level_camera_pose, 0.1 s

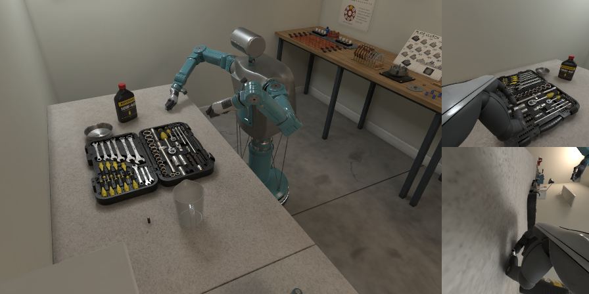R -344 955 1775, -66 71 -25, 28 -8 -96, 1, tips 17 34 106, 19 56 108, 7 44 70. L -14 668 1196, -22 79 57, 94 0 35, 5, tips 18 -32 107, 18 -61 108, 6 -44 74. Base. Camera 1807, 0 57 82, 100 -1 0
R414739694434571475528492404001t500500500i500500500m500500500 L497667549478579557594500535005t500500500i500500500m500500500 B500500500

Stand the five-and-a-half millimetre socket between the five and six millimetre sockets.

R414739694434571475528493404000t501501500i500498498m500500498 L496667549478579557594500535005i500501500
